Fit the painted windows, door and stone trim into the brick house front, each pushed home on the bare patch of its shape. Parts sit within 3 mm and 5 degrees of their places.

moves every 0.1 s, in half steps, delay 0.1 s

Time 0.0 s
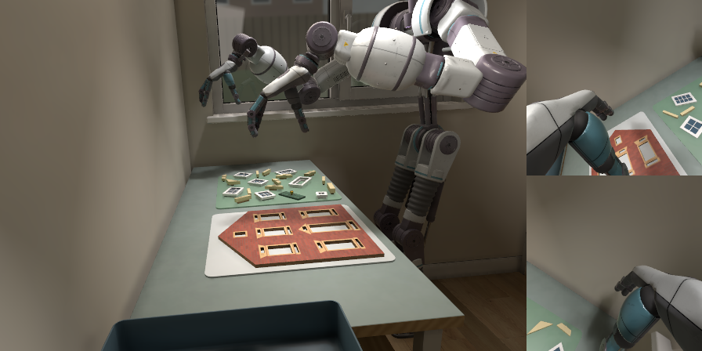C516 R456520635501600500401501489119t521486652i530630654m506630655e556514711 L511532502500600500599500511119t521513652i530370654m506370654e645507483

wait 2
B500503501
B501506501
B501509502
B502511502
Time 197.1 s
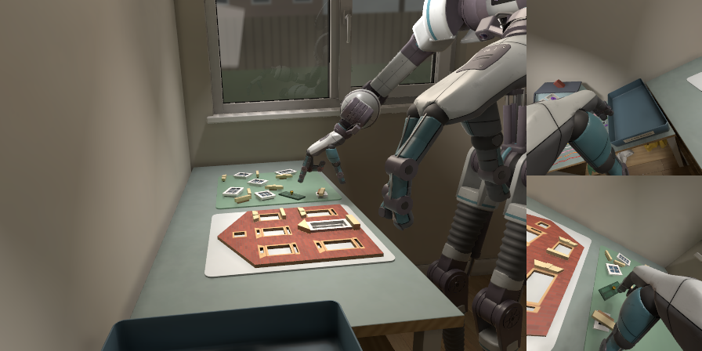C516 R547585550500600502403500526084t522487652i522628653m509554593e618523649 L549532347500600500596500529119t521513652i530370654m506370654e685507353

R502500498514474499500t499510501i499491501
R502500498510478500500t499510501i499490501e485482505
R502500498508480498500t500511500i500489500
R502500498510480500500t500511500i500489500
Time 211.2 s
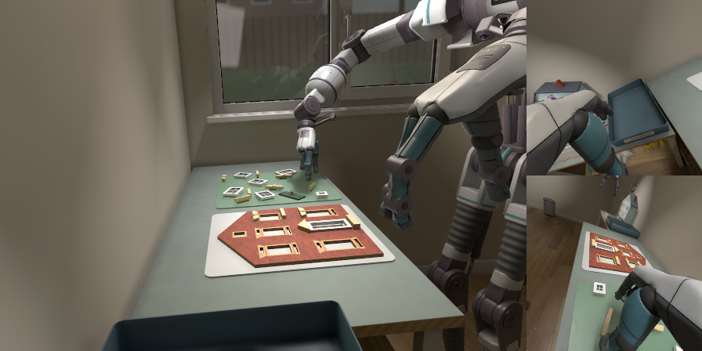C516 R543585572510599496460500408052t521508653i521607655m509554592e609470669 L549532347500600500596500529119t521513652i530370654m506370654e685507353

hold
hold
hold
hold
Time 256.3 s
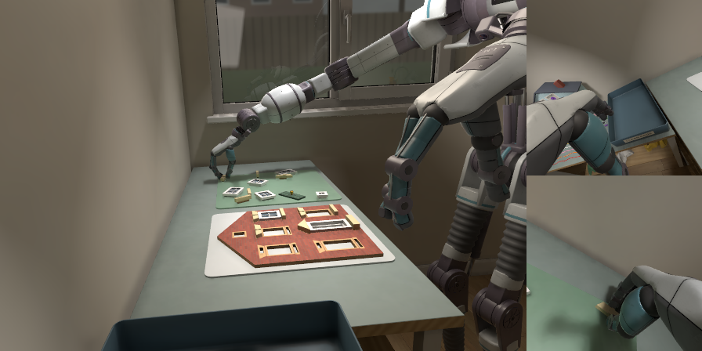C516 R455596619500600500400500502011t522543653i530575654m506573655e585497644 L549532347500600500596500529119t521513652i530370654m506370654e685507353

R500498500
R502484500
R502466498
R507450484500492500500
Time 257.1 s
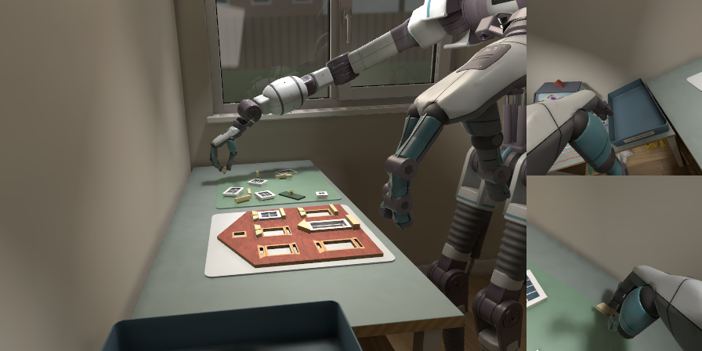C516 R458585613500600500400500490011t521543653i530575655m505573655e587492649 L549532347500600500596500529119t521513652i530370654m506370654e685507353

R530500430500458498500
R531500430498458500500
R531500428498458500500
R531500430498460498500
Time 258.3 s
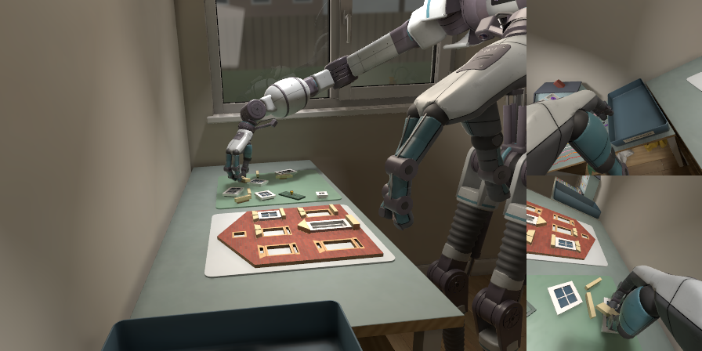C516 R477585570499600500443499418011t521543653i530575655m505573655e584497645 L549532347500600500596500529119t521513652i530370654m506370654e685507353

R531502430500458498500e479516470
R531500430500458500500e476514466
R531500430500460500500e476516464
R531500428498460498500e475518461
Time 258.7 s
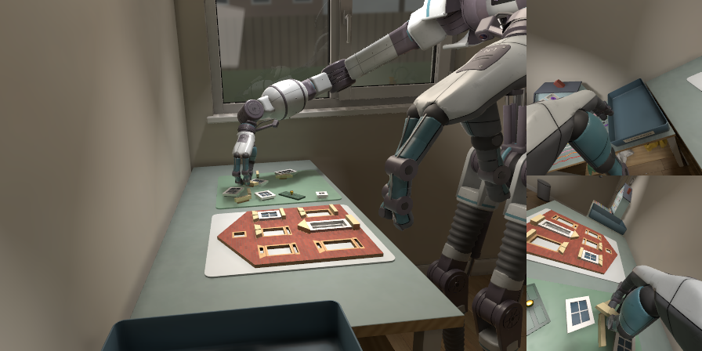C516 R483585555500600500469500405011t521543653i530575655m505573655e580500639 L549532347500600500596500529119t521513652i530370654m506370654e685507353

R531502430500460498500
R530502430500460498500
R530500430500460500500
R531502430500460498500
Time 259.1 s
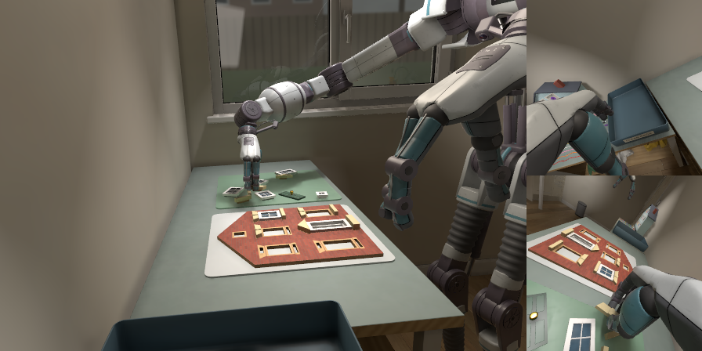C516 R490585541500600499497499400011t521543653i530575655m505573655e575504631 L549532347500600500596500529119t521513652i530370654m506370654e685507353

R531500430500460498500
R529500428500460498500
R531500428500460500500e467508442
R531500430500460500500e469504441
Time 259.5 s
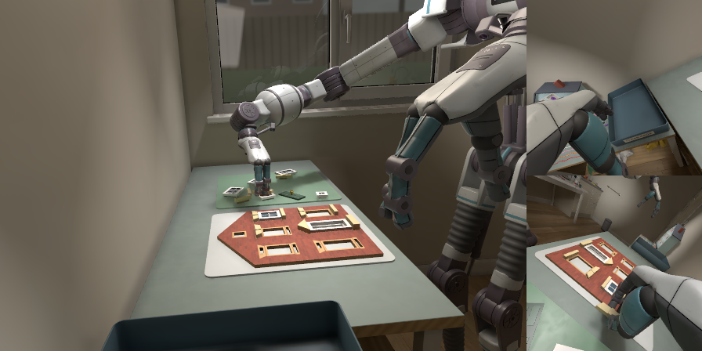C516 R496585526501600498526498403011t521543653i530575655m505573655e570507620 L549532347500600500596500529119t521513652i530370654m506370654e685507353

R531500430500460500500e468506438
R531500428500460498500
R531502430502460498500
R530498430500460500500
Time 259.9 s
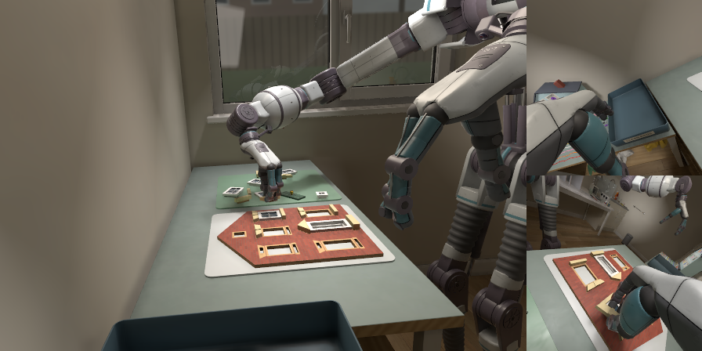C516 R503585510501600498555498417011t521543653i530575655m505573655e562510604 L549532347500600500596500529119t521513652i530370654m506370654e685507353

R531500428500460500500
R531502430500460500500
R531500428502460500500e474498420
R531500428502460500500t502516495i499489496m501493497e476494417
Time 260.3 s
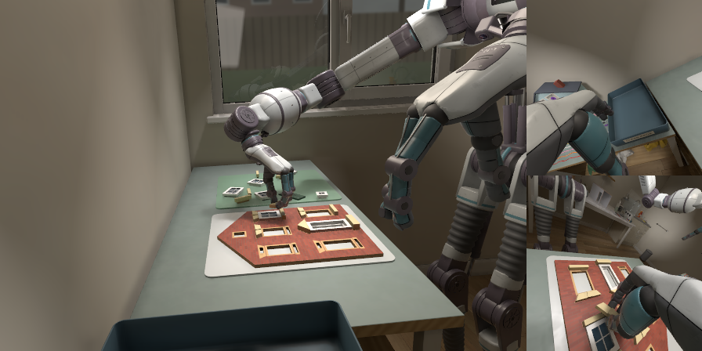C516 R509585497502600498574498433011t521543653i530575655m505573655e558511593 L549532347500600500596500529119t521513652i530370654m506370654e685507353

R531500428500458498500e479494413
R531502430500460498500
R531500430500460500500
R533500429502460500500
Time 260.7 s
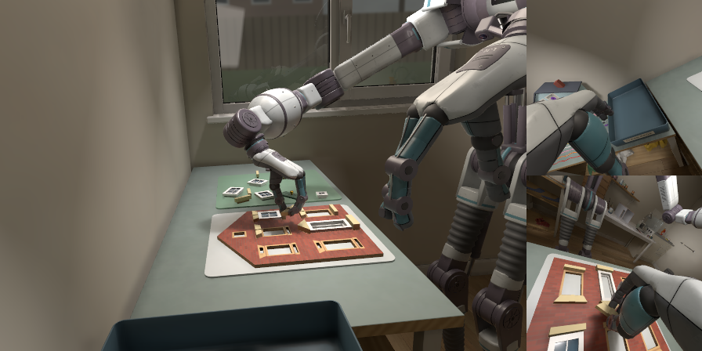C516 R515585483503600499590497457011t521543653i530574654m506573655e554510576 L549532347500600500596500529119t521513652i530370654m506370654e685507353

R531498428502460500500
R531500428500460500500
R531502428500460500500
R531502428500460500500e501484403
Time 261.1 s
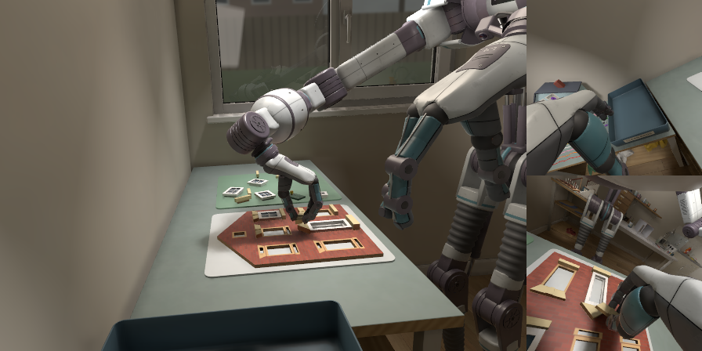C516 R522585468503600500599497484011t521543653i530574654m506573655e553509557 L549532347500600500596500529119t521513652i530370654m506370654e685507353

R531502430500460500500
R528512441502464502500
R522522452502472502500
R513526468500482500500
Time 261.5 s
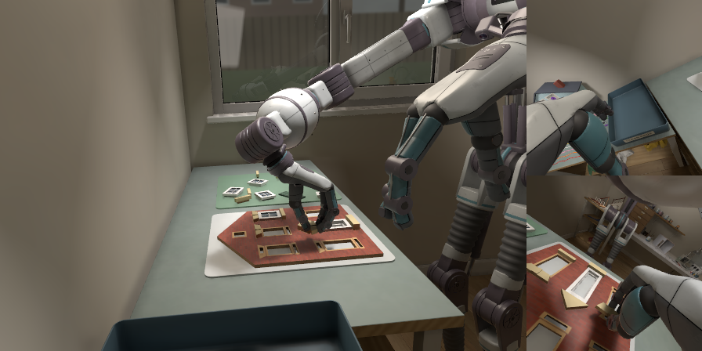C516 R528586454504600501599496512011t521543653i530574654m506573655e554507538 L549532347500600500596500529119t521513652i530370654m506370654e685507353

R507524486
R502514498
R498506500500500502500
hold
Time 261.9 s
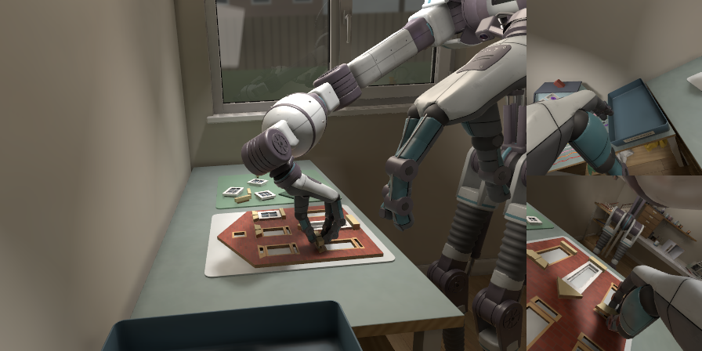C516 R530590450504600501598496520011t521543653i530574654m506573655e556508530 L549532347500600500596500529119t521513652i530370654m506370654e685507353

R502500500
hold
hold
hold
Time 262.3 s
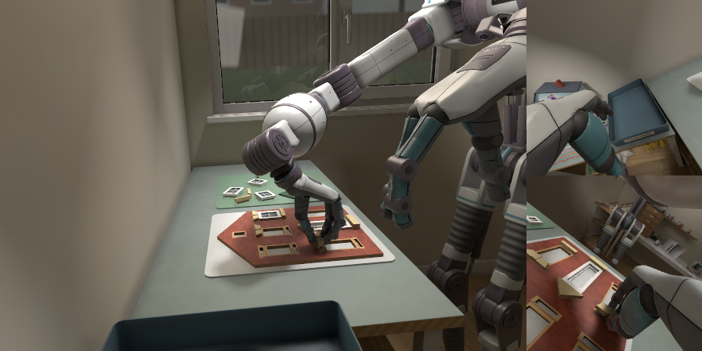C516 R530590450503600501598497520011t521543653i530574654m506573655e556508530 L549532347500600500596500529119t521513652i530370654m506370654e685507353

hold
R500502500
R502506500500502502500
R504508499
R504506499
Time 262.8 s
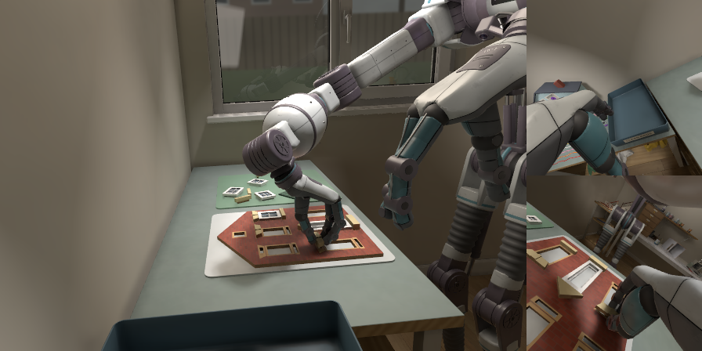C516 R530591450502600502598497519011t521543653i530574654m506573655e557508530 L549532347500600500596500529119t521513652i530370654m506370654e685507353

R502504500
R504506499
R504506499
R504506499
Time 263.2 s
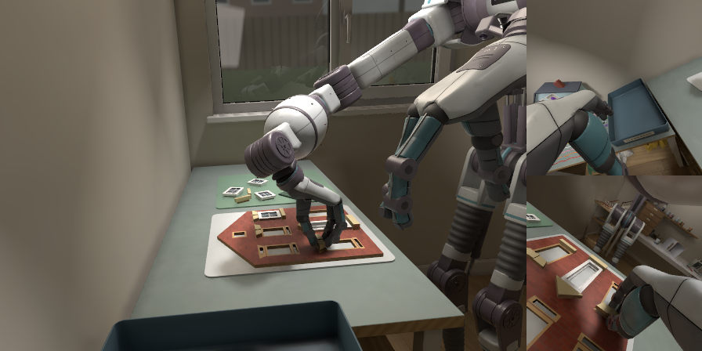C516 R531592450502600502598497519011t521543653i530574654m506573655e557509530 L549532347500600500596500529119t521513652i530370654m506370654e685507353

R500504500
R500508500
R500508500
R502508500
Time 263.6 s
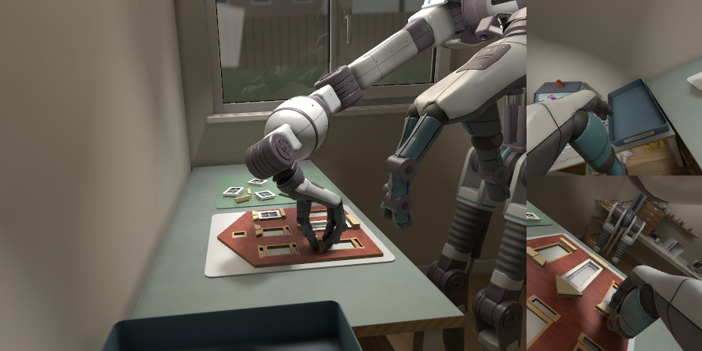C516 R531594450502600502598497519011t521543653i530574654m506573654e557509530 L549532347500600500596500529119t521513652i530370654m506370654e685507353

hold
hold
R500504500
hold
hold
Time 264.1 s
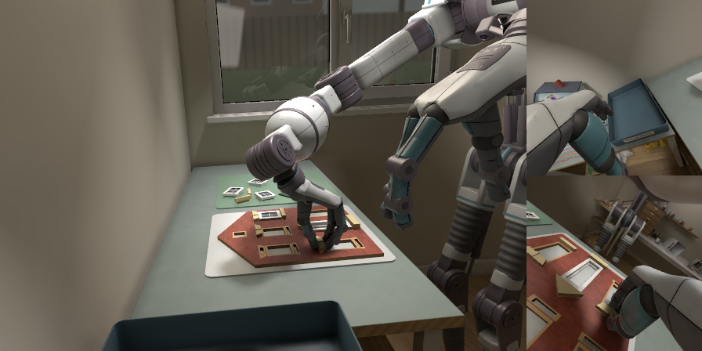C516 R531594450502600502598498519011t522543653i530574654m506573655e557509530 L549532347500600500596500529119t521513652i530370654m506370654e685507353

hold
hold
R500500500 L498490498
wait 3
Rt502510497i500493498m500496499
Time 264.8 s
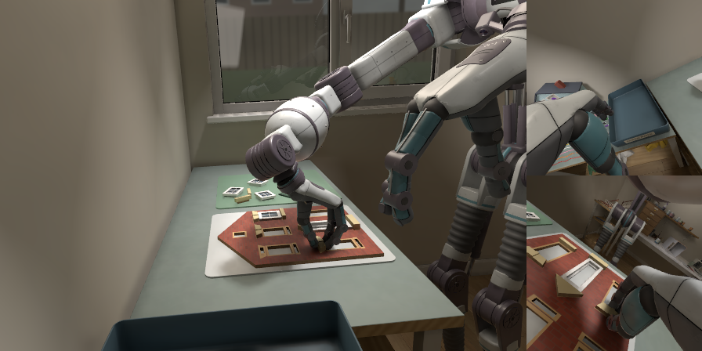C516 R531594450502600502598498519011t522543653i530574654m506573654e557509530 L549531346500600500596500529119t521513652i530370654m506370654e684507353

R500502500t500502500i500499500m500499500
Rt500499500i500501500m500501500
R500504500
Rt500499500i500501500m500501500
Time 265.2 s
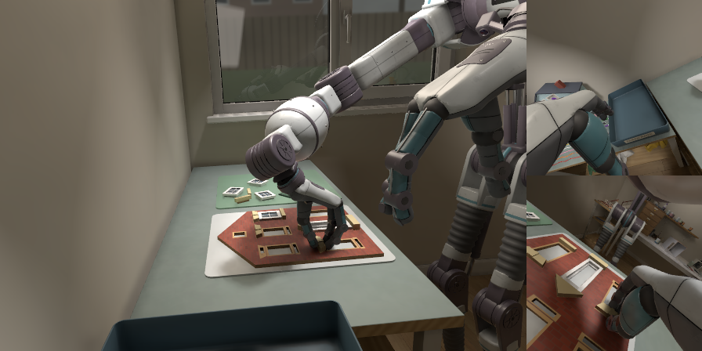C516 R531594450502600502598498519013t521541653i530576655m506574655e557509530 L549531346500600500596500529119t521513652i530370654m506370654e684507353

Rt500499500m500501500 L500500500
Rt500495500i500504500m500504500
Ri500504499m500504499
Rt500494500
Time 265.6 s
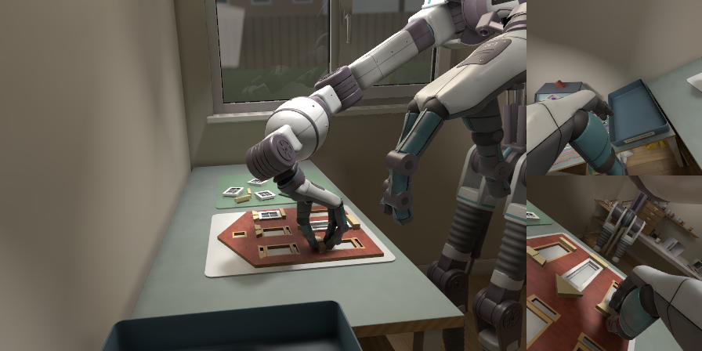C516 R531594450502600502598498519017t522540653i530578655m506577655e557509530 L549531347500600500596500529119t521513652i530370654m506370654e684507353

R498502500i499500500m500501500
Rt500495500i500498500
Rt500496501
hold
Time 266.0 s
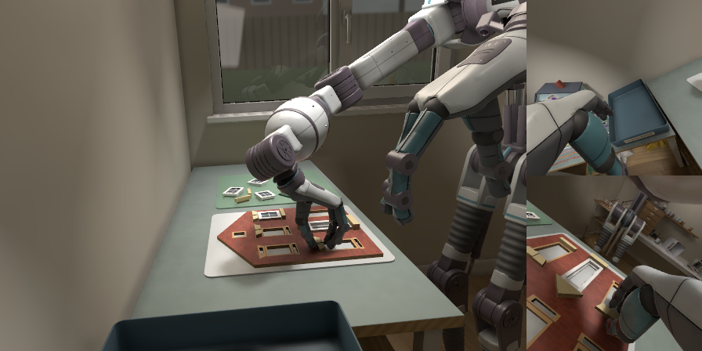C516 R531594450502600502598498519022t521537652i529579654m506579655e557509530 L549531347500600500596500529119t521513652i530370654m506370654e684507353

Rt500497501
hold
R500498500
R500490500t500498501
R500480500t500500501
R496476501498500502500t500502500m500501500
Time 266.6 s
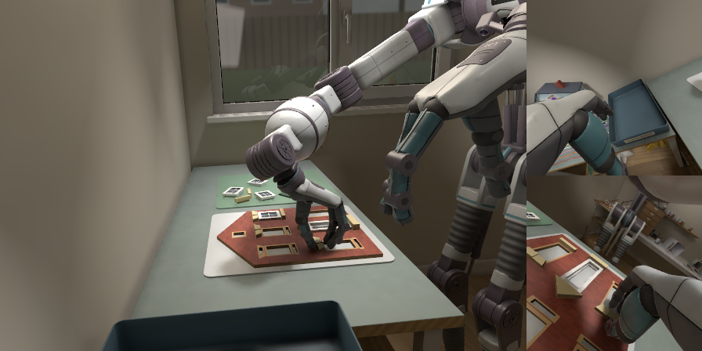C516 R531593450502600502598498519024t521534653i530578654m506578655e557509530 L549531346500600500596500529119t521513652i530370654m506370654e684507353

R489482498i500501501
R481490496
R476498493t500501500
R476506495
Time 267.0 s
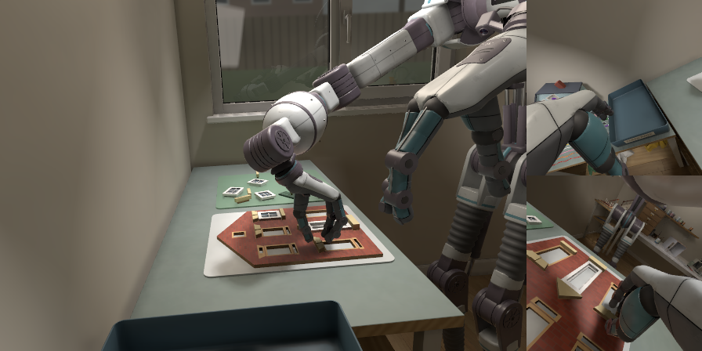C516 R529589450501600501598499519023t522536653i530579655m506579655e556508531 L549530347500600500596500529119t521513652i530370654m506370654e684507353

R487512497
R498512498
R500512502
R500512502
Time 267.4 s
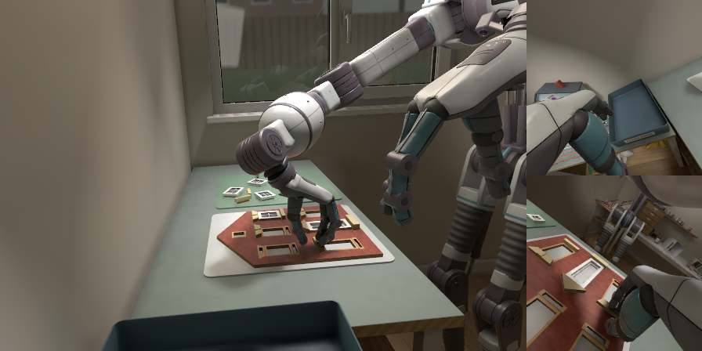C516 R525590449501600501598498519023t522537653i530579655m506579655e557507527 L549531346500600500596500529119t521513652i530370654m506370654e684507353

R500512502
R500508502i500501500
R500496502
R502490502
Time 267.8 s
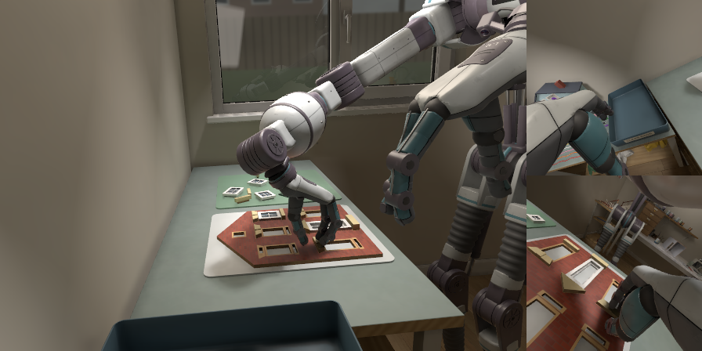C516 R526591449502600501598498519022t522537653i530578654m506579655e557507526 L550531347500600500596500529119t521513652i530370654m506370654e684507353

R502488502
hold
hold
hold
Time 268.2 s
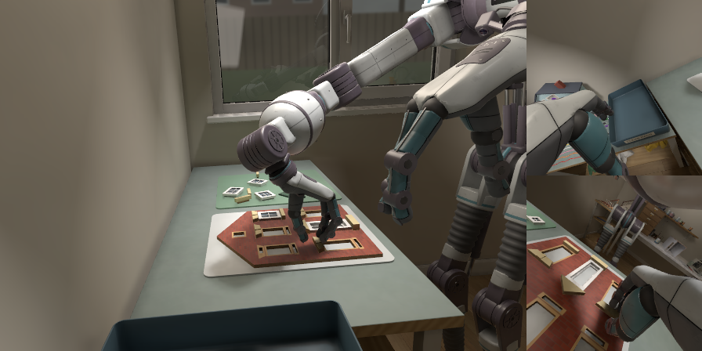C516 R526589449501600501598499519023t522537653i530579655m506579655e556507529 L549530347500600500596500529119t521513652i530370654m506370654e684507353

hold
hold
R500492508500502500500
R499486523500504500500t500499500i500501500m500501500
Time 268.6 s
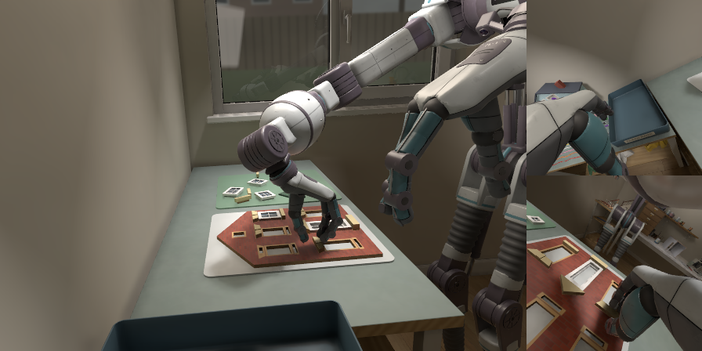C516 R526589449501600501598499519023t522537653i530579655m506579655e556507529 L549531346500600500596500529119t521513652i530370654m506370654e684507353

R499488549500510500500t500495500i500505500m500505500e483502569
R498498574500516500500t500492500i500508500m500508500
R497502599500520500500t500490500i500510500m500510500
R498500609500522498500t500489500i500511500m500511500
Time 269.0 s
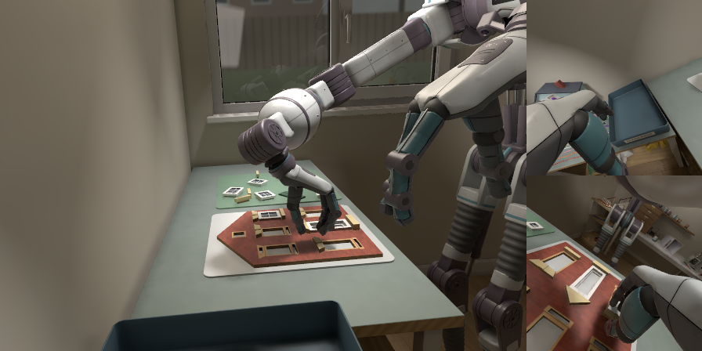C516 R526587458500600501599500513031t521532653i530584655m506584655e554507541 L549531346500600501596500529119t521513652i530370654m506370654e684507353

R499500615500522498500t500488500i500511500m500511500e498510631
R498500613500522498500t500489500i500510500m500510500e504504628
R498500613500522498500e509502625
R498502613500522498500e516504619
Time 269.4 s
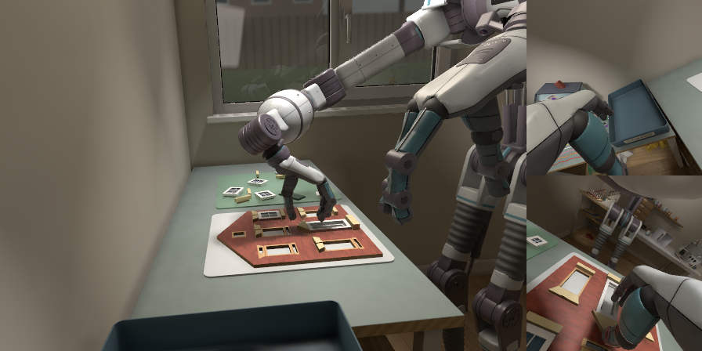C516 R526587480500600501600500497058t521519654i530597655m506597655e553510568 L549530347499600500596500529119t521513652i530370654m506370654e684507353

R496500613500522498500e522498616
R496498613500522498500i500501500e525494611
R500502613500522498500e528492608
R500502613502522498500e534490605
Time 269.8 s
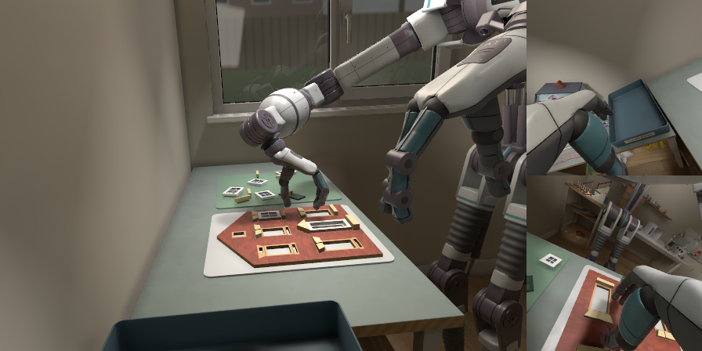C516 R525587503501600500598499482065t521515653i530600655m506600655e558509593 L549530346499600500596500529119t521513652i530370654m506370654e684507353

R498500611500522500500e535484601 L500500500
R496498612500522500500
R498502613500522500500
R498502613500522498500
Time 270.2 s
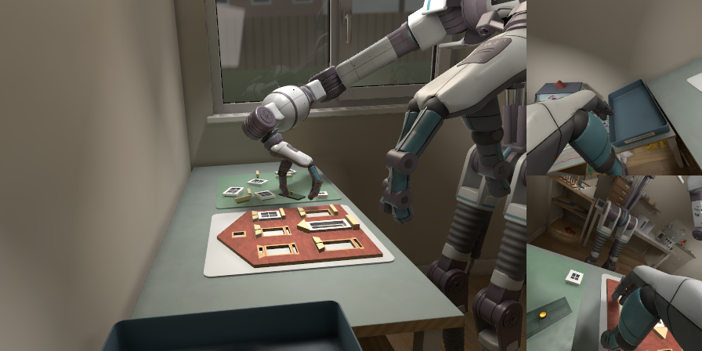C516 R525587526501600500594499466065t521515653i530601655m506600655e565506614 L549531347500600500596500529119t521513652i530370654m506370654e684507353

R498500611500522498500
R498500611500522500500e542468581
R498500613500522500500e544464576
R498500613502522500500e545464572
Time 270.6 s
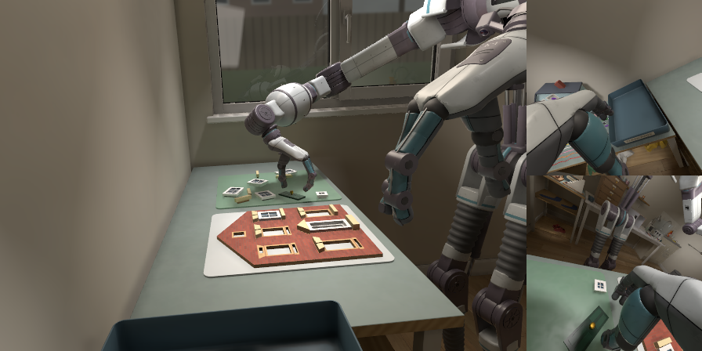C516 R525587549501600500588499452065t521515653i530601655m506600655e575502631 L549531347500600500596500529119t521513652i530370654m506370654e684507353

R498500613500522500500e545466566
R498502611500522500500
R498498611500522500500
R498498611500522500500
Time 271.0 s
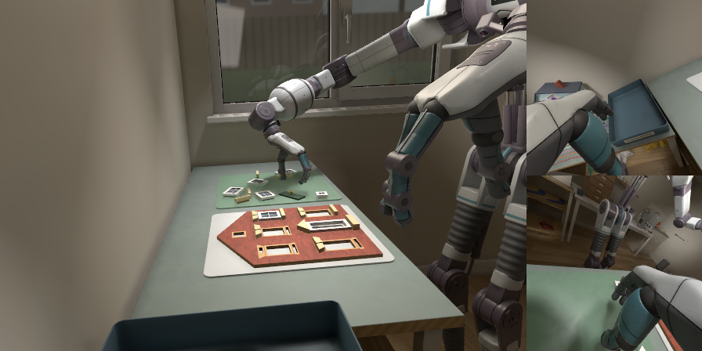C516 R525587572501600500579499439065t521515653i530601655m506600655e584494645 L549531347500600500596500529119t521513652i530370654m506370654e684507353

R498500613500522500500
R498500613500522500500
R498502613502522500500
R498500613502522500500e532462534
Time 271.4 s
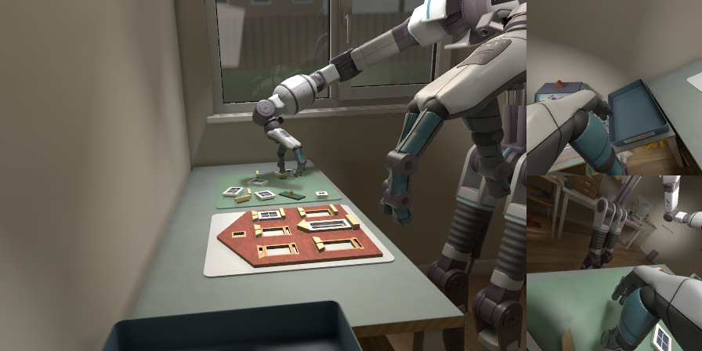C516 R525587595501600499568499427065t521515653i530601655m506600655e593488655 L549531347500600500596500529119t521513652i530370654m506370654e684507353

R498500611500522500500e529464530
R498500609500522500500e528466526
R499504597500518500500
R499504578500514502500
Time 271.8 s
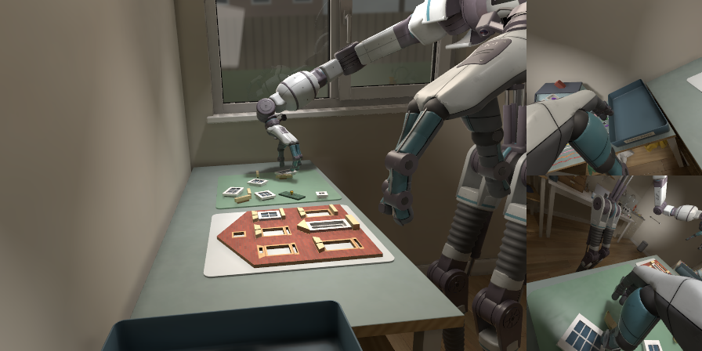C516 R525587618502600499556499417065t521515653i530601655m506600655e599481661 L549531347500600500596500529119t521513652i530370654m506370654e684507353

R499510549502510500500
R500514527
R500510508
hold
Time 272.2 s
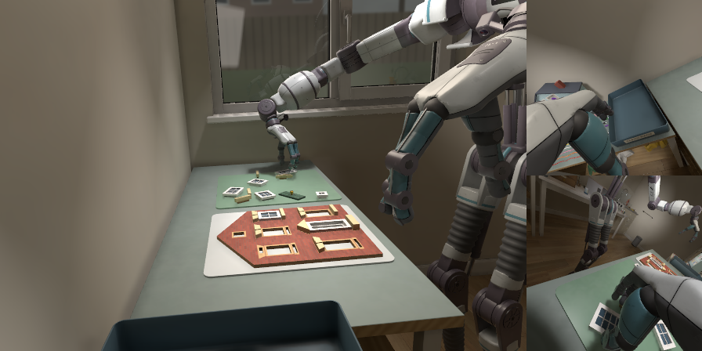C516 R524589629502600499549499413065t521515653i530601655m506600655e601480663 L549531347500600500596500529119t521513652i530370654m506370654e684507353

R500500500500500502500
hold
R500500500
hold
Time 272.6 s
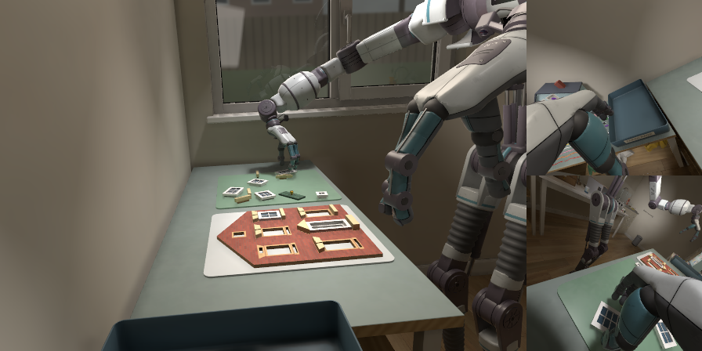C516 R524589630501600500549499413065t521515653i530601655m506600655e601480663 L549531347500600500596500529119t521513652i530370654m506370654e684507353

hold
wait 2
R500498498
hold
R500498500
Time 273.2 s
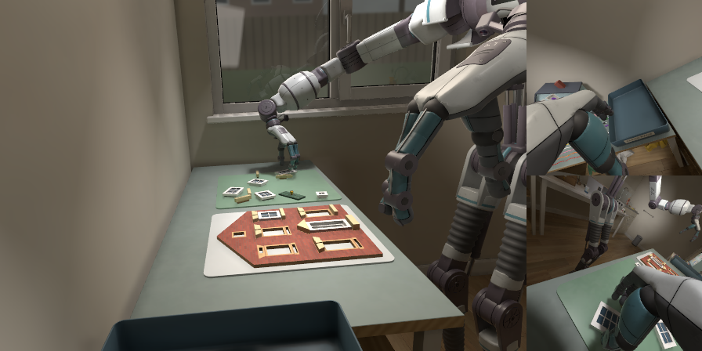C516 R524589629501600500549499413065t521515653i530601655m506600655e601480663 L549531347500600500596500529119t521513652i530370654m506370654e684507353

hold
hold
R500508500
R500516502
R500526500500500498500
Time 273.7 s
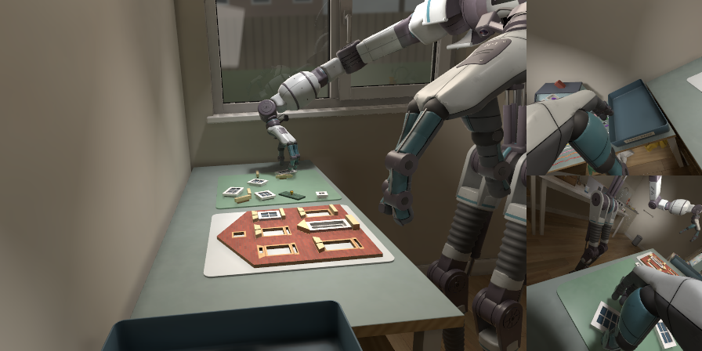C516 R524590630501600500549499413065t521515653i530601655m506600655e601480663 L549531347500600500596500529119t521513652i530370654m506370654e684507353

R500528500t500502500i500498500m500498500
R500524500t500505500i500495500m500494500
R500516502
R500510500t500505500i500495500m500494500
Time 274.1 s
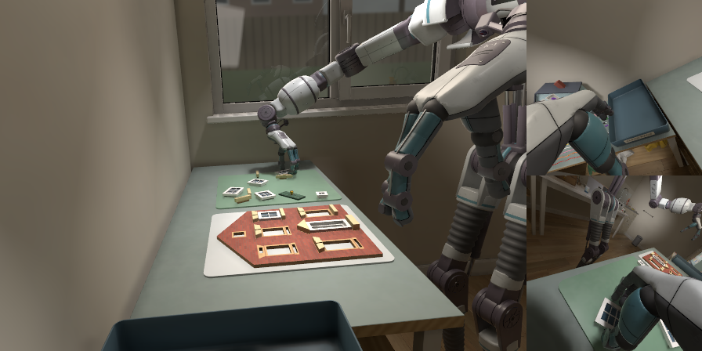C516 R524595630502600500549499413059t521518654i530598655m506597655e600483661 L549531347500600500596500529119t521513652i530370654m506370654e684507353

Rt500504500i500495500m500494500
Rt500499500i500495500m500499500
Rt500500499i500499500m500499500
Rt500506499i500498500m500498499
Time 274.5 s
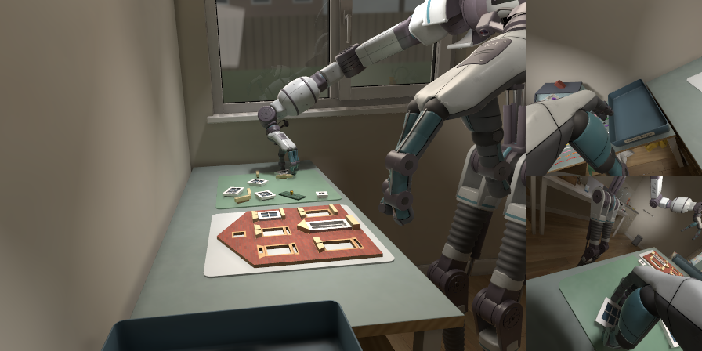C516 R525596630502600500549499413054t521518654i530593655m506593655e600484661 L549531347500600500596500529119t521513652i530370654m506370654e684507353

Rt501512498i500496499m500496498
Rt501515499i500493499m500495499
Rt501513499m500495499
Rt500513499i500492499m500494499
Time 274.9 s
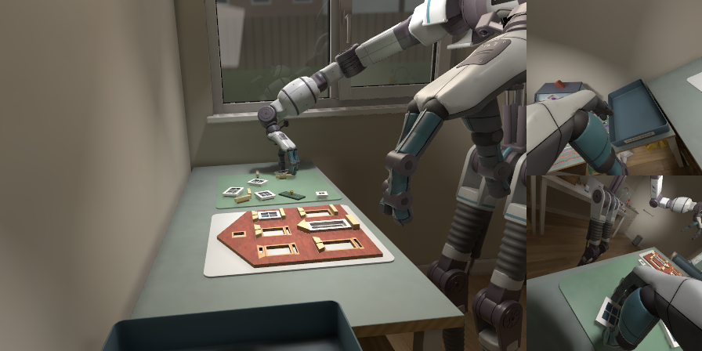C516 R525596630502600500549499413052t522521653i530593655m506593655e600484661 L549531347500600500596500529119t521513652i530370654m506370654e684507353

hold
R500498500t500513498
R500484500
R501466496
R503452479500502500500
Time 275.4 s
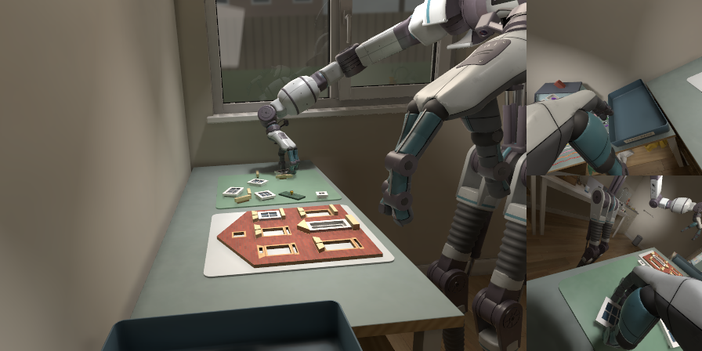C516 R524594630502600500549499413051t522521653i530593655m505592655e600484661 L549531347500600500596500529119t521513652i530370654m506370654e684507353

R507450456500504500500
R510464426500508500500
R514482405500510500500
R515496392498510498500
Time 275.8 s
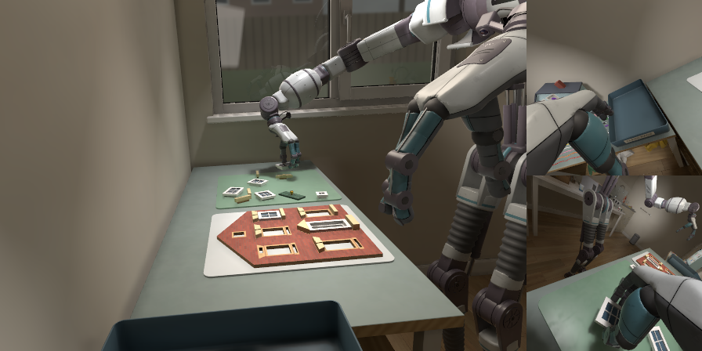C516 R526585619501600500546500411051t522521653i530593655m505592655e603478664 L549531347500600500596500529119t521513652i530370654m506370654e684507353

R515500390498510498500e490502494
R515500390498510500500e488506492
R515498390498510500500
R515500392498510500500
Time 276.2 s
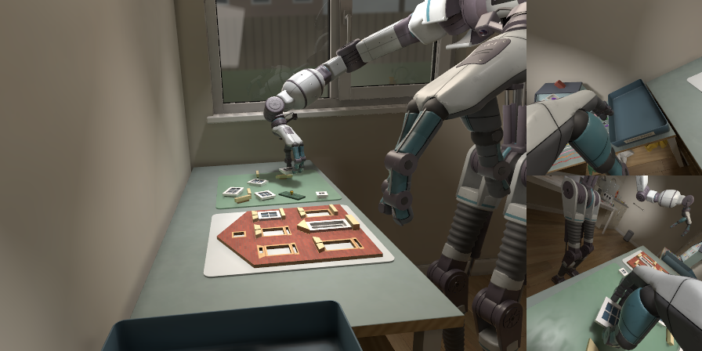C516 R529585597501600500540500408051t522521653i530593655m505592655e601479663 L549531347500600500596500529119t521513652i530370654m506370654e684507353

R513498391498510500500
R515500390500510500500
R515500392500510500500
R515500392498510500500e476524477
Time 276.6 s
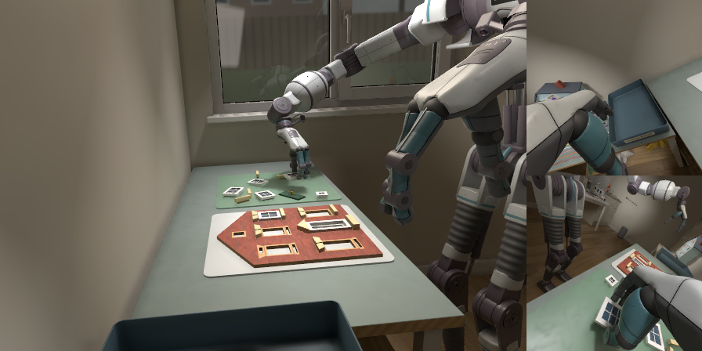C516 R532585572502600501532500405051t522521653i530593655m505592655e597485659 L549531347500600500596500529119t521513652i530370654m506370654e684507353

R515500392498512500500e474524473
R515500392498512498500e473528469
R515500392498510500500
R515500392498510500500
